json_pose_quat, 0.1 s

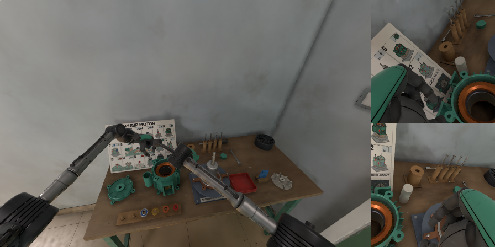R 502 69 227, 8 18 -98, 92 -38 0, 11, tips 16 28 124, 16 64 125, 6 43 74, -10 40 65, -22 39 59. L 575 245 214, -9 -21 -97, -91 42 -1, 10, tips 15 -29 124, 16 -65 125, 6 -43 73, -10 -40 66, -21 -39 59. Base. Camera 92 10 733, 83 9 -56, 11 -99 0
{"right": {"position": [0.502, 0.069, 0.227], "rotation": [0.056, -0.828, -0.552, -0.084], "gripper": 0.011, "thumb": [0.016, 0.028, 0.124], "index": [0.016, 0.064, 0.125], "middle": [0.006, 0.043, 0.074], "ring": [-0.010, 0.040, 0.065], "little": [-0.022, 0.039, 0.059]}, "left": {"position": [0.575, 0.245, 0.214], "rotation": [0.096, 0.534, -0.837, 0.065], "gripper": 0.010, "thumb": [0.015, -0.029, 0.124], "index": [0.016, -0.065, 0.125], "middle": [0.006, -0.043, 0.073], "ring": [-0.010, -0.040, 0.066], "little": [-0.021, -0.039, 0.059]}, "base": [0.000, 0.000, 0.000]}

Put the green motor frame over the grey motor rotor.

{"right": {"position": [0.511, 0.096, 0.198], "rotation": [0.060, -0.840, -0.530, -0.096], "gripper": 0.016, "thumb": [0.015, 0.025, 0.124], "index": [0.015, 0.069, 0.125], "middle": [0.006, 0.043, 0.073], "ring": [-0.010, 0.040, 0.066], "little": [-0.021, 0.039, 0.060]}, "left": {"position": [0.582, 0.246, 0.191], "rotation": [0.099, 0.529, -0.840, 0.067], "gripper": 0.016, "thumb": [0.015, -0.025, 0.125], "index": [0.015, -0.068, 0.126], "middle": [0.006, -0.043, 0.074], "ring": [-0.010, -0.040, 0.067], "little": [-0.021, -0.039, 0.060]}}
